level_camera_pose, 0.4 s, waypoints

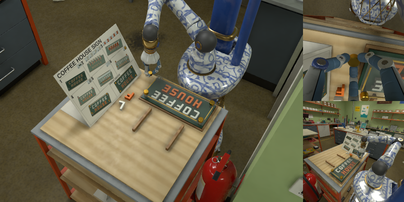R 3 1145 1093, 0 100 -1, 61 -1 -79, 20, tips 0 -17 147, 15 9 147, -16 10 147. Base. Camera 1209, 1 79 62, 100 -1 0
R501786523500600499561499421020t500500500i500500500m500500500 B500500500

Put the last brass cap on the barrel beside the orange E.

R511781515500600499591499459004t500514493i482489490m517490490
